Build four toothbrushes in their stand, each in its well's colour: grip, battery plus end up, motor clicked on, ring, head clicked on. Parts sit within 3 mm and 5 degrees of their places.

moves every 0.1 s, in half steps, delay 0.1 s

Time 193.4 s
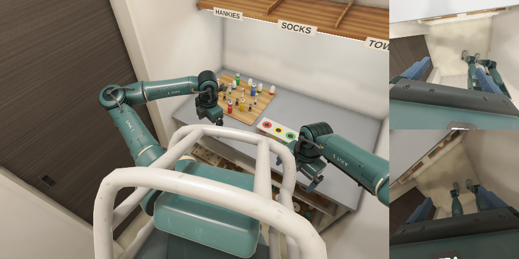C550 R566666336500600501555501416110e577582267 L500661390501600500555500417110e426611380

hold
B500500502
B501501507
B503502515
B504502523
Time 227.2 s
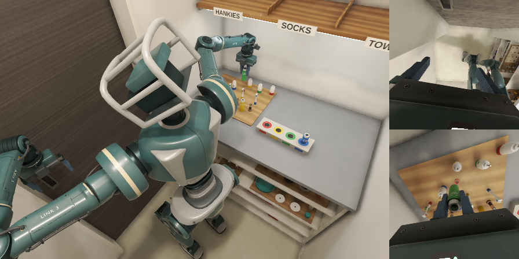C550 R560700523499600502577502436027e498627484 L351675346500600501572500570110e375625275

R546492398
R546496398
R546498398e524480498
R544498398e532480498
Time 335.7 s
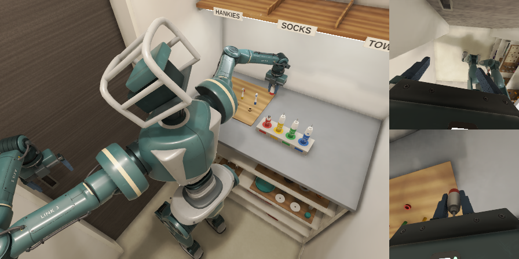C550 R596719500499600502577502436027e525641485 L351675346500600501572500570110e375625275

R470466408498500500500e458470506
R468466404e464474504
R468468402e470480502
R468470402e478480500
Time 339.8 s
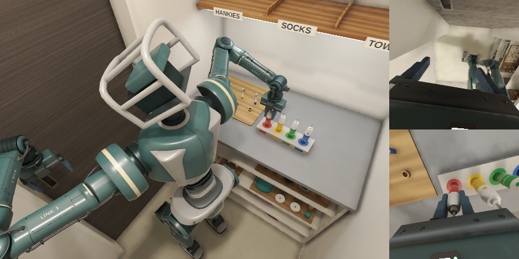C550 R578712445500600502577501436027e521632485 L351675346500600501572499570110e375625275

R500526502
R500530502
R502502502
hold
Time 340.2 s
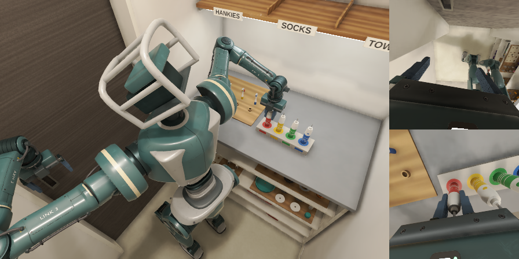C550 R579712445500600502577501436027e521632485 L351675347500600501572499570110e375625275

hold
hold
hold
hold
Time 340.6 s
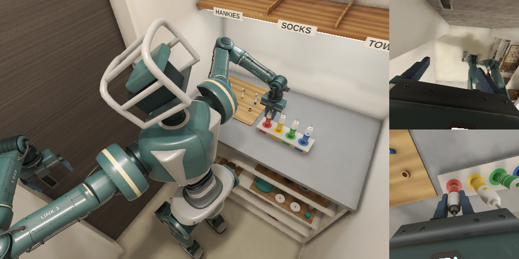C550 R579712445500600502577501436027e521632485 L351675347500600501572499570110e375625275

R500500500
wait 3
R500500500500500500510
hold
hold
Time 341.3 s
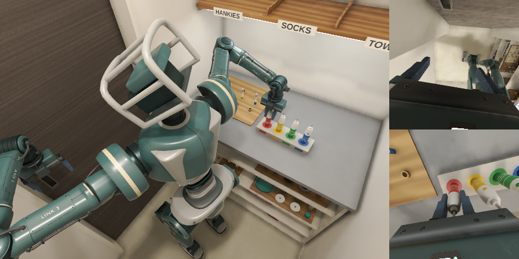C550 R579712445500600502577501436037e521632485 L351675347500600501572500570110e375625275

hold
hold
R500488502
R498468502
R498444500
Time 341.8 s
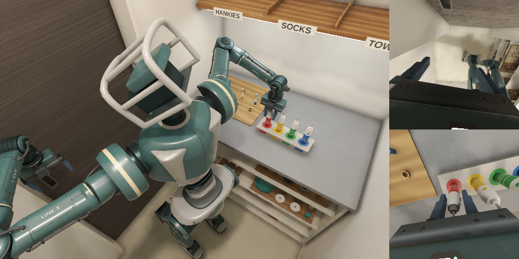C550 R579710445500600502577501436037e520632485 L351675347500600501572500570110e375625275

R498426500
R492418508
R486420518
R472446536500494500500
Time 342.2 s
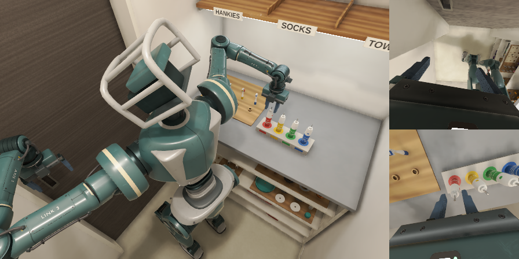C550 R578694446500600502577501436037e514629486 L351675346500600501572500570110e375625275

R460480552500486500500
R458504552500480500500
R468514542500478500500
R476518534500480500500
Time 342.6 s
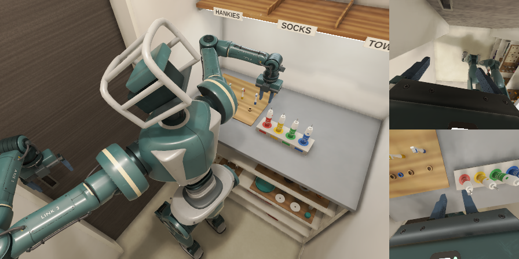C550 R570690456500600502583501445037e500629485 L351675347500600501572500570110e375625275

R476518532500480500500
R468526540500474500500
R460534550500466500500
R456540558500462500500
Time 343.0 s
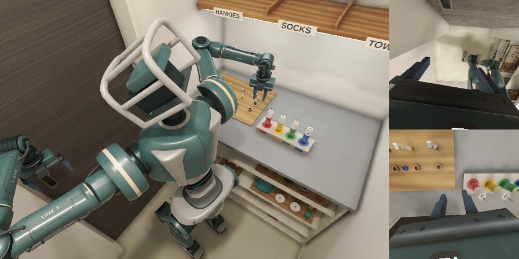C550 R564695464500600501592501460037e490630483 L351675346500600501572500570110e375625275

R454542560500460500500
R454542560500460500500
R454542558500460500500
R454542560500460500500
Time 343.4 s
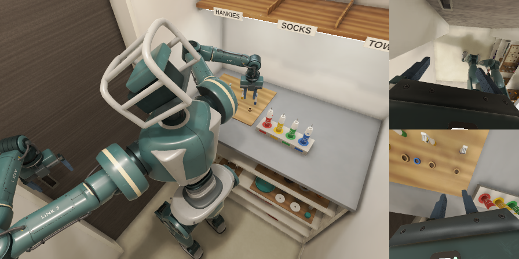C550 R553705478500600501600500493037e479633480 L351675347500600501572500570110e375625275

R454542560500460502500
R460538552500466500500
R470532540502474500500
R476526532502478500500
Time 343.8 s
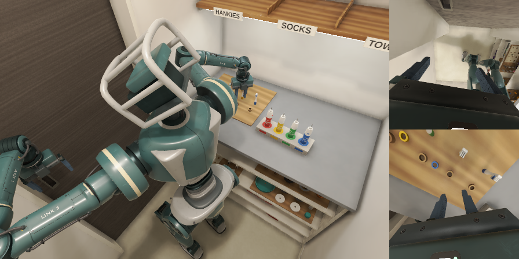C550 R544713489500600501598500518037e473637477 L351675347500600501572500570110e375625275

R476524530500480500500
R468534540500480500500
R462546552500482500500
R464550548500488500500
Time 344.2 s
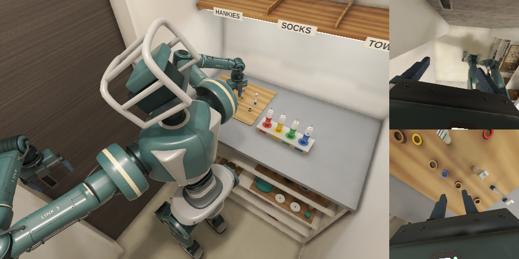C550 R537721498499600501595500532037e470641476 L351675346500600501572499570110e375625275

R472546536
R484534520
R494520508
R498508502
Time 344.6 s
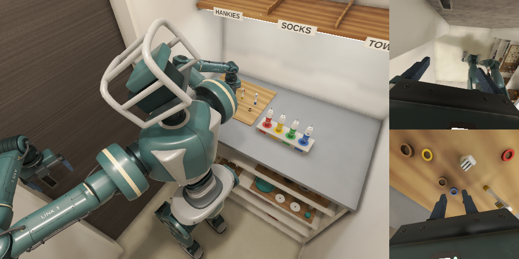C550 R533728503499600501594500534037e469646475 L351675347500600501572500570110e375625275

hold
hold
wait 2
R502510500
R502520498
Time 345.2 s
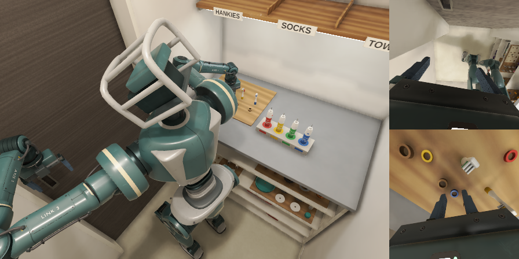C550 R533729503499600501594500534037e469646475 L351675347500600501572500570110e375625275

R502520498
R500514500
R500508500
hold
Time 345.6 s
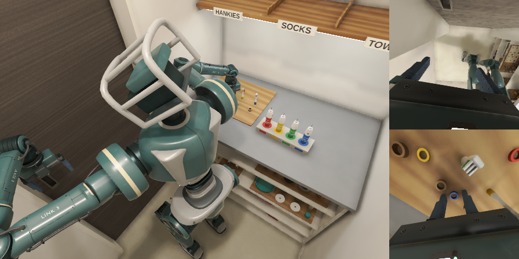C550 R533732503499600501594500534037e470648476 L351675347500600501572499570110e375625275

hold
R500500500500498500477
hold
hold
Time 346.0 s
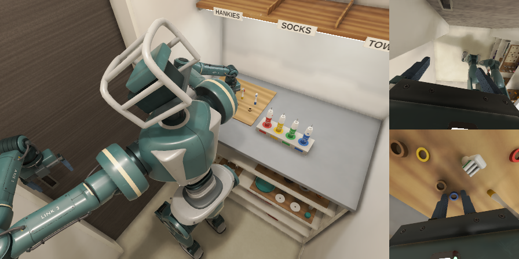C550 R534733503499600501594500535022e470648476 L351675347500600501572500570110e375625275

hold
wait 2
R500496500500500500491
R500482500
R502466498
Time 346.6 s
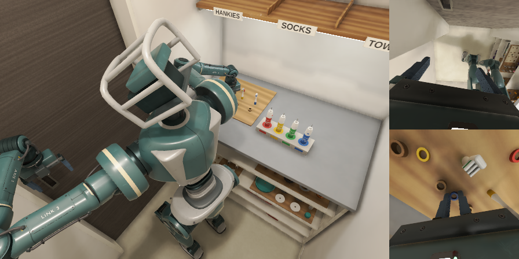C550 R534732503499600501594500535020e470648475 L351675347500600501572500570110e375625275

R504450494
R512440488
R522432476
R536428462500502500500e512456506
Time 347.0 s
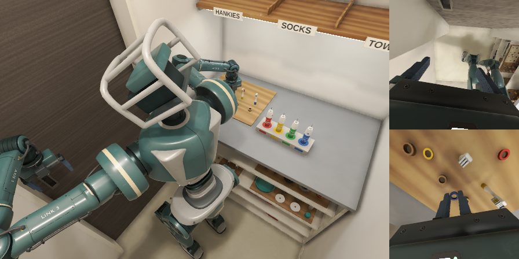C550 R535721501499600501594500535019e469641475 L351675347500600501572500570110e375625275

R548432448500508500500
R556440438500512502500
R564450432498520500500
R568458428498528500500
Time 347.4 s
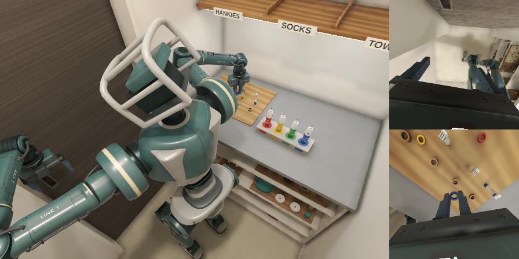C550 R548706487499600501597501526019e476634478 L351675347500600501572499570110e375625275

R570464426500532500500
R570470424500532500500 L500500500
R570472424498532500500
R570474422498532500500
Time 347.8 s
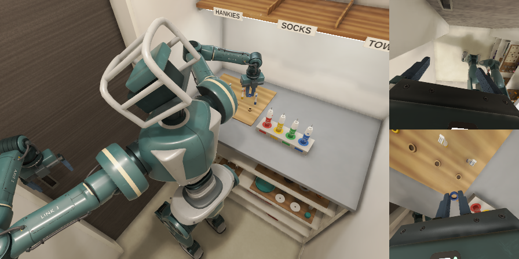C550 R563699471499600501600501503019e490631484 L351675347500600501572499570110e375625275

R572474422500534500500
R572474424500534500500
R570474426500532500500
R572474424500532498500
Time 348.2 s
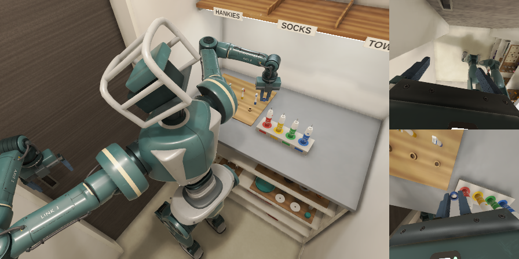C550 R578693455499600502598502478019e511630486 L351675347500600501572499570110e375625275

R572474424498532498500
R572474424498534500500
R572474424500534500500
R570476422500532500500
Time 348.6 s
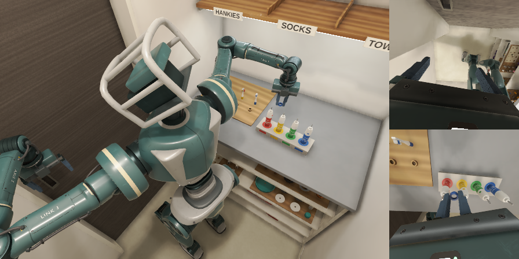C550 R592688440499600501590501457019e534632482 L351675347500600501572499570110e375625275

R570480424500530500500
R570484426500528498500
R566492430500520498500
R560500436500512498500
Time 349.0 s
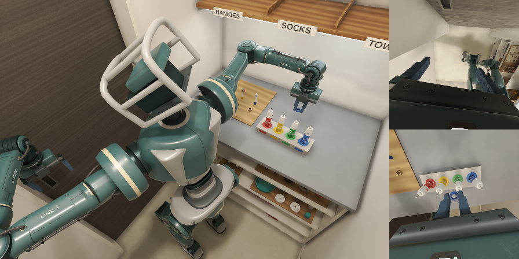C550 R609684422499600501579501438019e554636473 L351675347500600501572499570110e375625275

R548514448500506500500
R536524462
R522528478
R510524490
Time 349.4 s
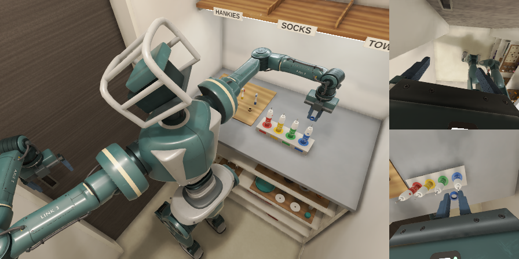C550 R616688414499600501577502436019e563639465 L351675347500600501572499570110e375625275

R502518498
R500510500
hold
hold
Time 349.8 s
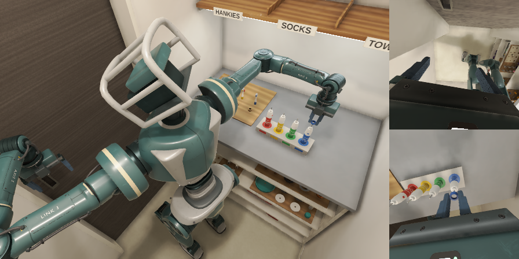C550 R617691413499600501577501436019e564639465 L351675347500600501572500570110e375625275

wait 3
R498508500
R498514500
R498520500500500498500
R500522500
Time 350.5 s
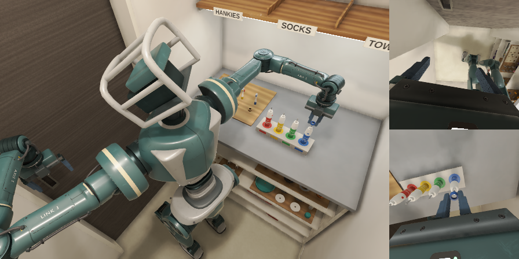C550 R617693413500600501577501436019e563639465 L351675347500600501572500570110e375625275

R500522500
R500518498
R500516500
R502514502
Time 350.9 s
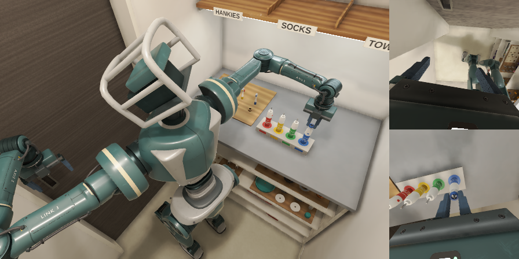C550 R617697413500600501577501436019e563639465 L351675347500600501572500570110e375625275

R502510502
R500510500
R500508500
R500506500
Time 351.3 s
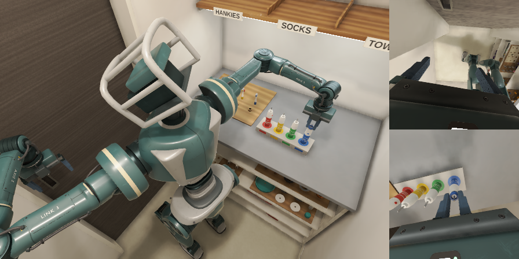C550 R617700413500600501577501436019e563639465 L351675347500600501572500570110e375625275

hold
hold
R500502500500500500517
hold
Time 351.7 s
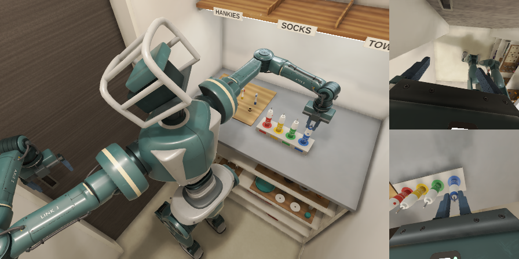C550 R617700413500600501577500436023e563639465 L351675347500600501572499570110e375625275

hold
hold
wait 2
R500490500
R500476502
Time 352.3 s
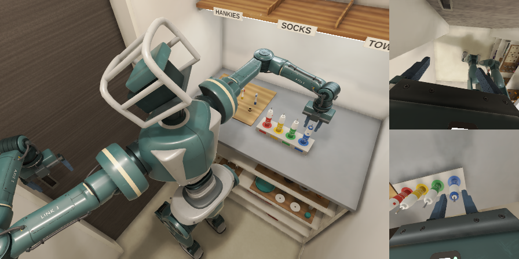C550 R617699413500600501577501436036e563639465 L351675347500600501572500570110e375625275

R492460508
R482448520
R466450538
R450466556500500502500
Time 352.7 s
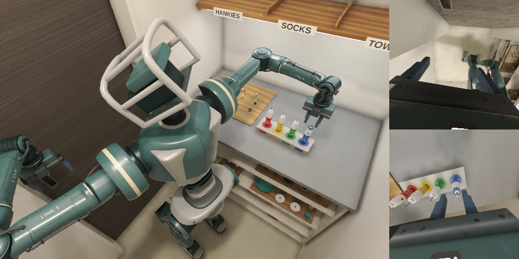C550 R613690418500600501577500436036e559637469 L351675346500600501572500570110e375625275

R438488568
R432506576
R428516580
R428522578
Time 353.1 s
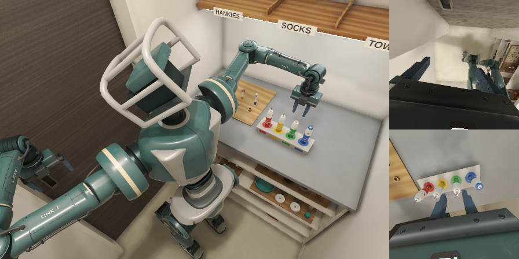C550 R601689431500600501577501436036e540632480 L351675347500600501572500570110e375625275

R428524578
R428524580
R430524580e398494516
R430524578e398500510
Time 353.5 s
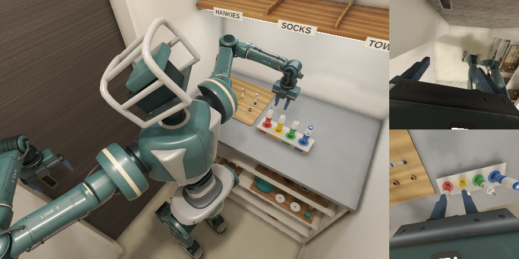C550 R585694448500600501577501436036e518629485 L351675347500600501572500570110e375625275

R430524578
R428524578
R428524580
R430522580
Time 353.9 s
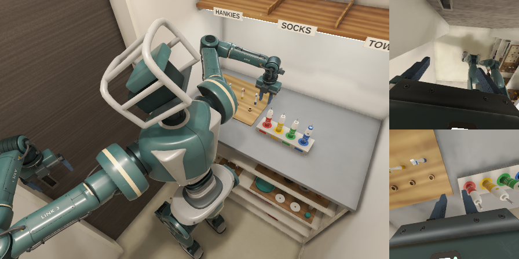C550 R570699465500600501577501436036e497629485 L351675347500600501572500570110e375625275

R430524580
R430524580
R430524580
R430524578
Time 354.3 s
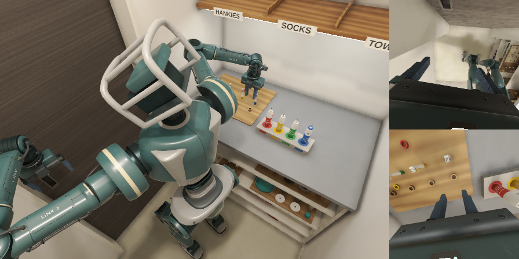C550 R555704482500600501577501436036e480631480 L351675347500600501572500570110e375625275

R428524578
R428524580
R428524580
R430524580
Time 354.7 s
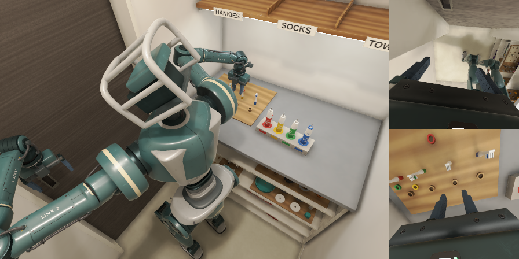C550 R537710501499600501577501436036e470635475 L351675347500600501572500570110e375625275

R430524580
R430524580e486514492
R430528578e492518496
R430530576e500522502
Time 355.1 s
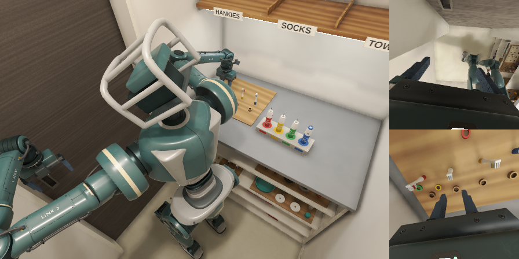C550 R522716519499600500577501436036e466639473 L351675347500600501572500570110e375625275

R434534572
R442536566
R454538552
R470538536
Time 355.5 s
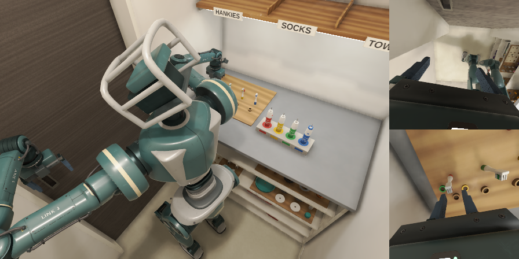C550 R510722531499600500577501436036e467645474 L351675347500600501572499570110e375626275

R484530520
R496520506
R500510502
hold
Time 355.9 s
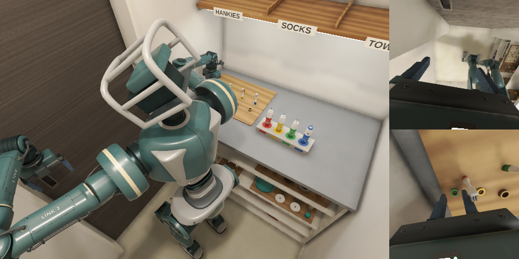C550 R507728535499600501577501436036e469649475 L351675347500600501572500570110e375626275

R500500500
hold
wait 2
R502510498
R502520498
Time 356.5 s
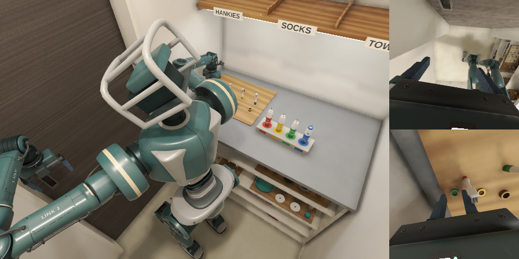C550 R507729535499600501577501436036e469649475 L351675347500600501572499570110e375626275

R502522498
R500516500
hold
hold
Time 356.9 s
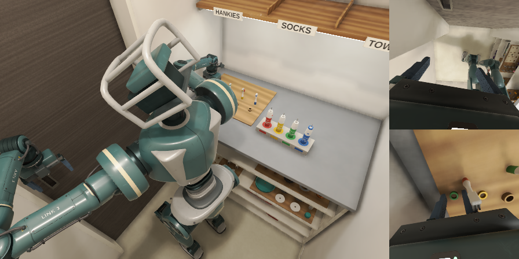C550 R508732534499600501577501436036e469652475 L351675347500600501572499570110e375626275

R500500500500500500477
hold
hold
hold
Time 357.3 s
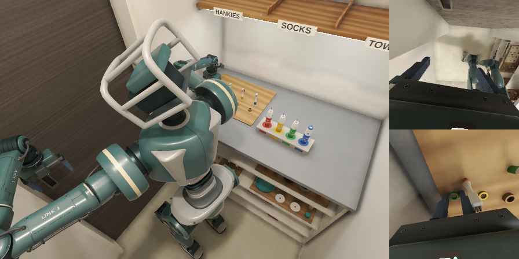C550 R508732534499600501577501436020e469652475 L351675347500600501572500570110e375626275

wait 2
R500498498500500500492
R502486496
R506472494
R516466482e492470498
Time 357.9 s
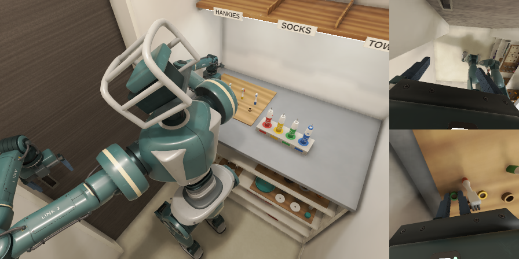C550 R508730534499600501577501436019e468650474 L351675347500600501572500570110e375626275

R530466466
R544464450
R554464438
R560464430
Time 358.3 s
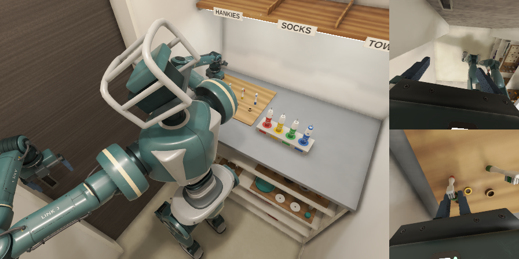C550 R515723526499600501577502436019e466643473 L351675347500600501572500570110e375626275

R566464424e504468502
R570464422e514466508
R570466420
R570468420498500500500
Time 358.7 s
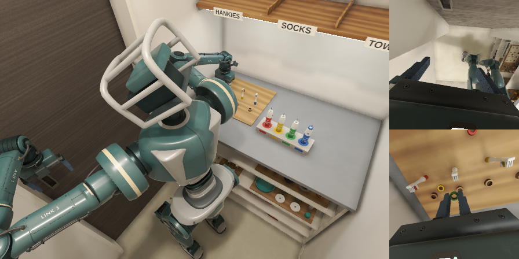C550 R530715509499600501577502436019e468636474 L351675347500600501572499570110e375625275

R570468420
R570468420
R570468420
R570468420e554480522
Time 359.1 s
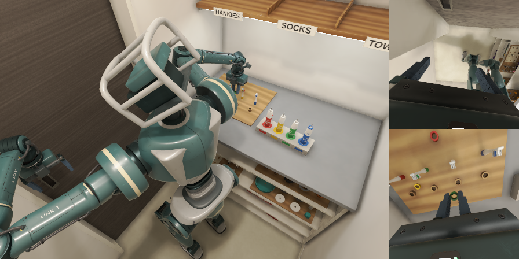C550 R546707490499600501577502436019e475633478 L351675347500600501572499570110e375625275

R568468420e560480522
R568468420e564486522
R570468420e570490522
R570468420e582486518
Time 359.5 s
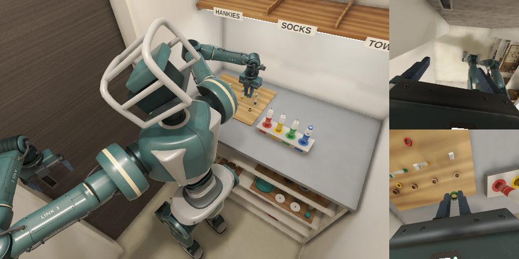C550 R561700473499600501577502436019e489629483 L351675347500600501572499570110e375625275

R570468420e584492516
R570468420e590498512
R570468422e594496506
R570470422
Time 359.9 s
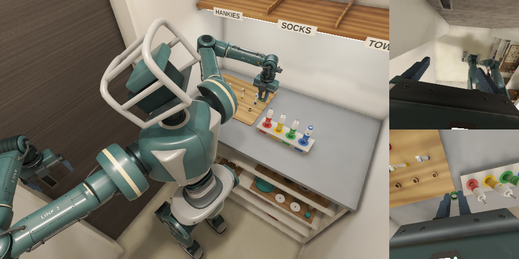C550 R575694458499600501577501436019e509628485 L351675347500600501572499570110e375625275

R570470420
R570472420
R570474422
R566480426
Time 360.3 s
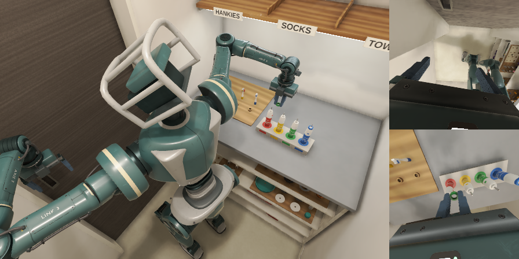C550 R591687439499600501577501436019e531628482 L351675347500600501572499570110e375625275

R560488432
R550500442
R540510454
R526518472
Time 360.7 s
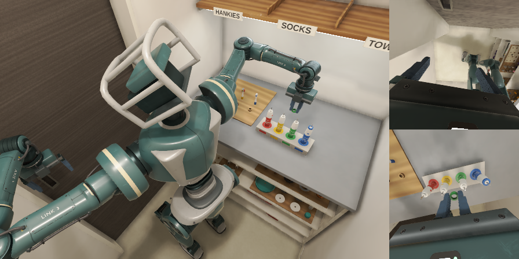C550 R602687427499600501577501436019e547632476 L351675347500600501572499570110e375625275

R512522486
R504518494
R502510500
hold
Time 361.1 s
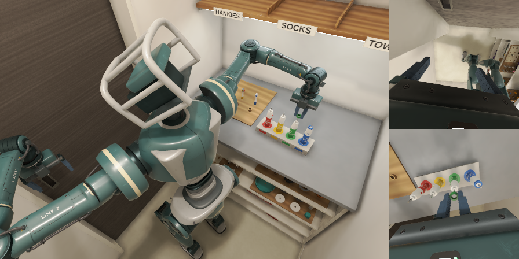C550 R604691424499600501577501436019e550633475 L351675347500600501572499570110e375625275

R500502502
hold
hold
hold
R498506498
